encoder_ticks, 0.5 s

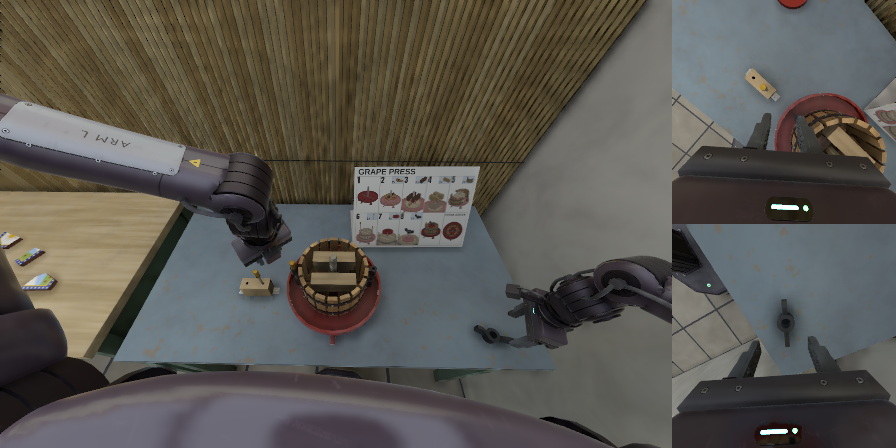R joints 101 93 -125 113 -67 -10 -145, 323 -432 121, 0 0 -100, 96 -29 0, 66. L joints 125 39 -130 131 -69 -2 -142, 397 201 249, 20 17 -97, 68 -73 1, 35. Torso joints 807. Base. Camera 129 5 732, 62 7 -78, 10 -99 0
3192,3104,625,3333,1284,1937,398,66,3472,2490,572,3540,1259,2023,429,35,807,0,0,2048

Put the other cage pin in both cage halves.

3190,3102,623,3330,1289,1937,396,66,3485,2567,511,3550,1242,1998,452,35,809,0,0,2048
